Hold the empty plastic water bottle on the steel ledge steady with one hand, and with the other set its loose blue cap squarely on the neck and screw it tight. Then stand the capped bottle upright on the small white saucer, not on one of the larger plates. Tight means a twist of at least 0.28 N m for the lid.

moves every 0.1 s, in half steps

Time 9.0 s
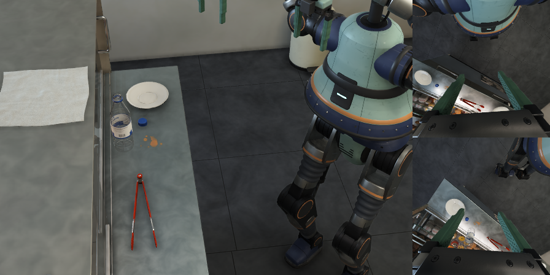C544 R502753646501600500570500428080e545710701 L568736588499600500570501429080e631698560

R500500500500500500476
R495502497496494503500 L492508498501494503500
R488508492494482508500 L481520497504486511500
R478514487488468516500 L465534494507476517500
R470518480484458523500 L453546490511468523500
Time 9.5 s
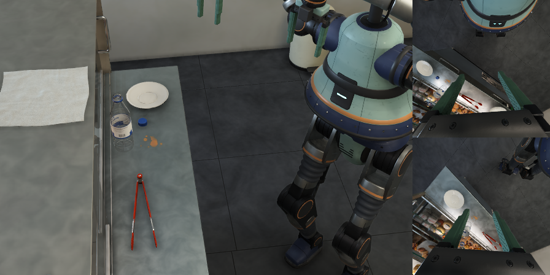C544 R498755644492599492581502442056e543713704 L563742587490599503579510439080e632698557

R461520476482448531500 L441558488517458529500
R457522474484444537500 L433566487522452531500e520502474
R455522473486442542500 L427570486526450533500
R454522475488442546500 L426568488528452534500
R454522475492444547500e478590536 L427568486533452532500
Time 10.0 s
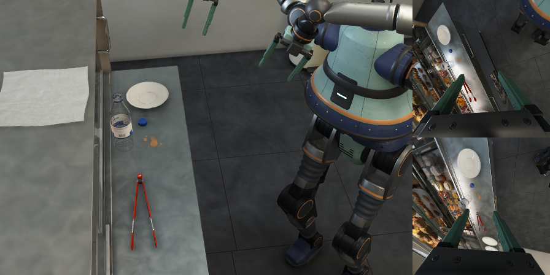C544 R486761637467589468594531489056e537732715 L544760583458590514588544484080e635699550

R455522473495446551500e482586527 L427568486538454532500
R456520471498450553500e499562524 L428568484539456530500
R458520472501452556500e518534522 L428566487542460528500
R452520471512452557500e513522518 L429566485545462527500
R445524466522450558500 L429566485548464529500
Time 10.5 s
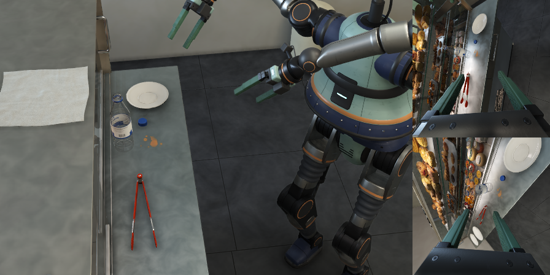C544 R474767629446567449561573532056e537747721 L524779579429567523570561539080e628703549

R439528456536448554500 L428564484549466527500
R436528450547450550500 L430562483550470525500
R435530452551452546500 L432560484551474523500
R436530453553452542500e418612405 L435558488552478521500
R436528450556452541500e434584400 L436556490554482522500
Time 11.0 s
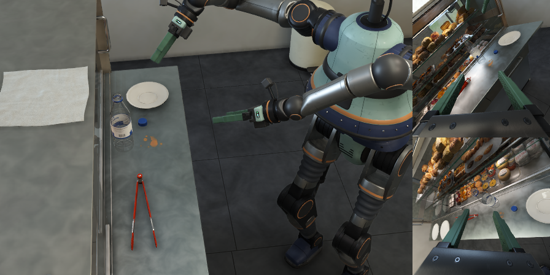C544 R456775616442565451501561579056e518768705 L505796576411536529543543580080e610724539

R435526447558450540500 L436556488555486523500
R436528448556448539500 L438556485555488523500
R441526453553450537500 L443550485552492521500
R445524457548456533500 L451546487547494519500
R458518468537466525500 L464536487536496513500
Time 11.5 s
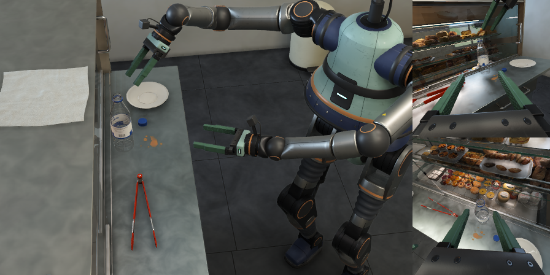C544 R441781603441568457453514587056e508776683 L491809572405507530531509595080e606772528

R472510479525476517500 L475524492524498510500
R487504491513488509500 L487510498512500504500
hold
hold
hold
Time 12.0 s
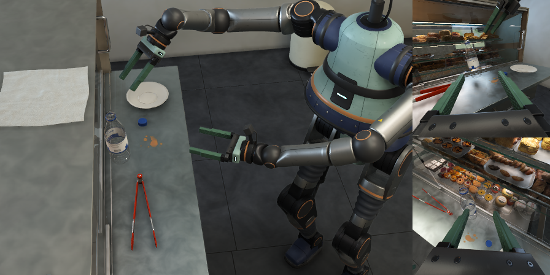C544 R437783600440569459443500582056e507776678 L488813571405500530530500595080e605780531

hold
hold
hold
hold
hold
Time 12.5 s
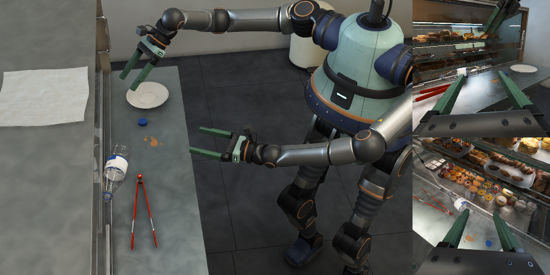C544 R437783600440569459443500582056e507776678 L488813571405500530530500595080e605780531

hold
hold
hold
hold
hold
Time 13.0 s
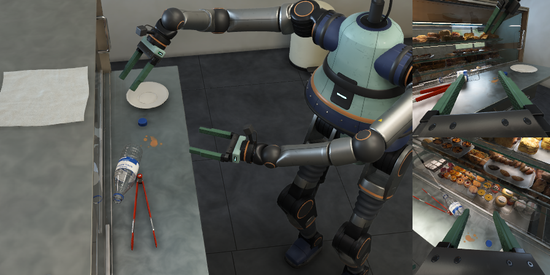C544 R437783600440569459443500582056e507776678 L488813571405500530530500595080e605780531

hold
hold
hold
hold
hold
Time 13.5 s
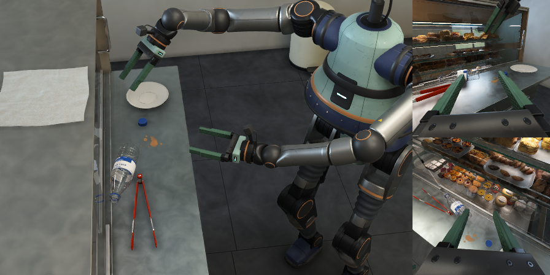C544 R437783600440569459443500582056e507776678 L488813571405500530530500595080e605780531

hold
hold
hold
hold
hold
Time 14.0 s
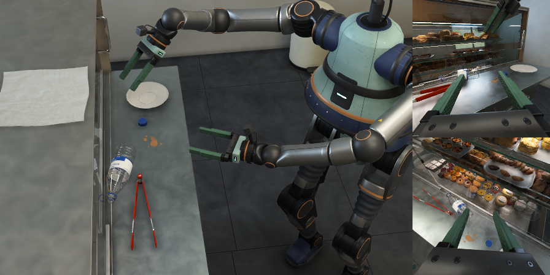C544 R437783600440569459443500582056e507776678 L488813571405500530530500595080e605780531

hold
R500510496488510492524
R499522488477522479500
R498536481464532469500
R498546477455542460500
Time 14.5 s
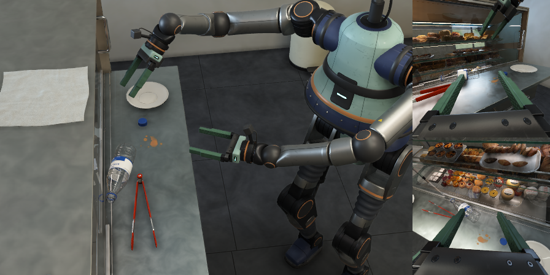C544 R437787598444570456457521588077e507778677 L488813571405500530530500595080e605780531

R498554472451550451500
R497556470449556446500
R500558469450558444500
R500558469451558442500
R497556470453558441500
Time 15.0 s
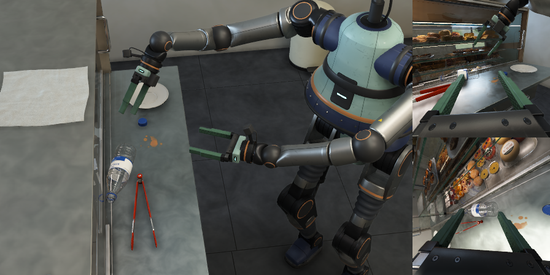C544 R437804589457573447533567566080e508787669 L488813571405500530530500595080e605780531

R497556470455560437500
R499556470458558437500
R499556470461558438500
R499554470465556440500
R500548473470550445500
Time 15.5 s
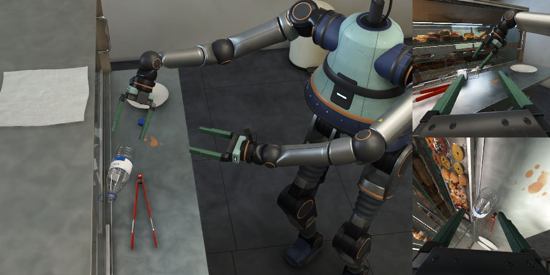C544 R436820581470574439590543508080e510793659 L488813571405500530530500595080e605780531

R501536480478538455500
R500526487485528468500
R499512493493516483500
hold
hold
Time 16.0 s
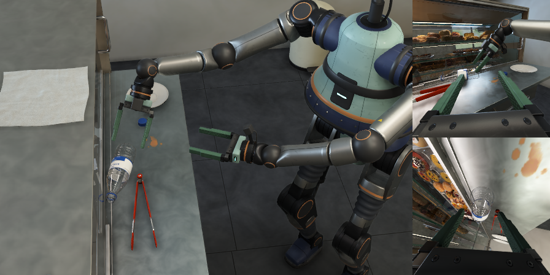C544 R436824578474573437596524488080e511794654 L488813571405500530530500595080e605780531

hold
R495516488
R488532474
R487542464
R484540465
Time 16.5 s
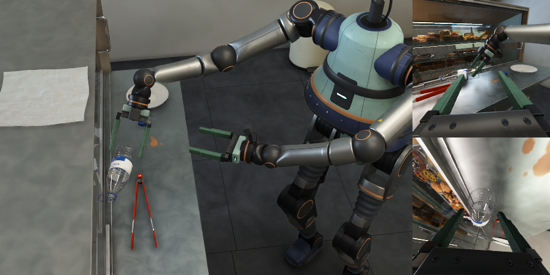C544 R434831573474574437596524488080e511792647 L488813571405500530530500595080e605780531

R489534472
R492524480
R495514488
hold
hold
hold
